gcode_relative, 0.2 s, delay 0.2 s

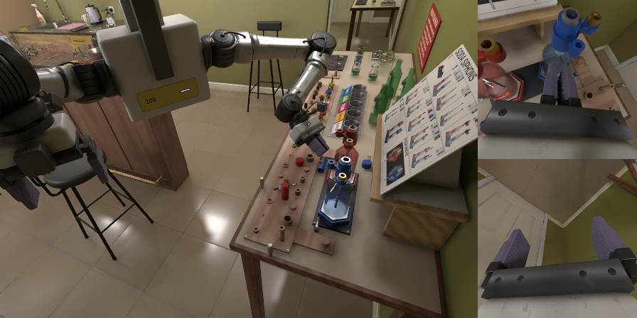R 567 -253 485, 0 0 -100, 0 100 0, 94. L 479 354 227, 85 15 -50, 18 -98 0, 5. Base. Camera 957 -108 751, -71 27 -65, 43 89 -10

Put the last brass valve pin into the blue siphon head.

T2 G91 G1 X29.2 Y2.4 Z29.6 A0.0 B0.0 C0.0 S6.4
